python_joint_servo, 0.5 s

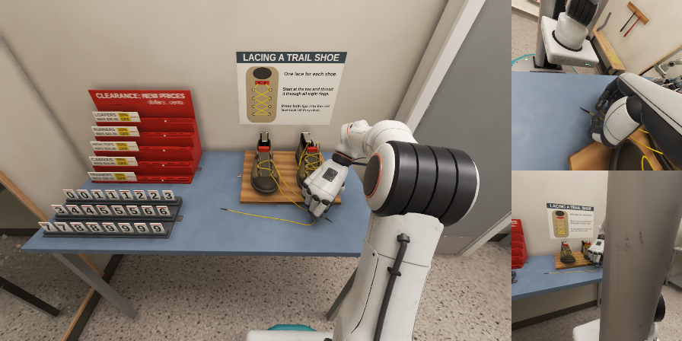R joints 15 24 91 -23 121 165, 498 -67 9, 0 1 -100, -71 71 1, 4, tips 24 49 155, 26 86 157, 8 61 105, -14 57 94, -30 56 84. Torso joints 309. Base. Camera 27 158 587, 78 1 -63, 2 -100 0
arm.servo_j([0.269, 0.414, 1.594, -0.409, 2.117, 2.880])
arm.gripper.move(0.004)
arm.move_thumb(0.024, 0.049, 0.155)
arm.move_index(0.026, 0.086, 0.157)
arm.move_middle(0.008, 0.061, 0.105)
arm.move_ring(-0.014, 0.057, 0.094)
arm.move_little(-0.030, 0.056, 0.084)
torso.move(0.309)
base.move(0.000, 0.000, 0.000)

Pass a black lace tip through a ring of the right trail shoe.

arm.servo_j([0.275, 0.415, 1.619, -0.449, 2.112, 2.810])
arm.move_thumb(0.024, 0.048, 0.155)
arm.move_index(0.025, 0.085, 0.157)
arm.move_middle(0.008, 0.062, 0.106)
arm.move_ring(-0.014, 0.057, 0.093)
arm.move_little(-0.030, 0.055, 0.084)
